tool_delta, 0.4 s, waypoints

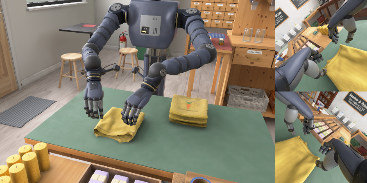R -139 492 819, 9 99 -10, 11 -11 -99, 31, tips 15 24 124, 21 69 126, 4 70 125, -13 71 122, -28 72 109. L -13 491 783, -14 99 -3, 63 12 76, 31, tips 15 -24 125, 21 -70 125, 4 -70 125, -13 -70 122, -28 -72 110. Base. Camera 583, 1 43 91, 100 -3 0

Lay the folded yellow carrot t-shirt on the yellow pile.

R516452496492500499507t500496500i500503500m500503500r500503500l500503500 L518537497500500500505t500502500i500497500m500497500r500497500l501497500 B500500500
